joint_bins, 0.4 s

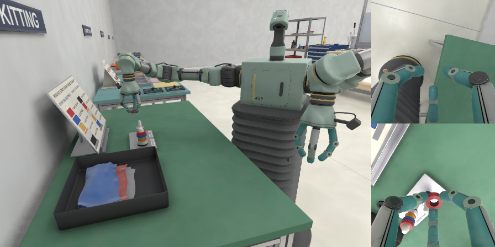R joints 85 82 -64 85 -149 142 -23, 384 -599 140, 0 -1 -100, -85 52 -1, 25, tips 0 -18 146, 18 11 146, -19 11 146. L joints 130 42 -127 117 -98 79 42, 468 220 140, 17 0 -99, 99 0 17, 38, tips 0 27 146, 23 -13 146, -23 -13 146. Torso joints 312. Base. Camera 1137 245 481, -77 -53 -37, -55 83 -5

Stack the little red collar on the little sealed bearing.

123 119 133 143 132 128 149 19 128 128 128 128 128 128 128 128 128 128 128 128 128 128 128 128 67 128 128 128 128 128 128 128 128 128 128 128 128 128
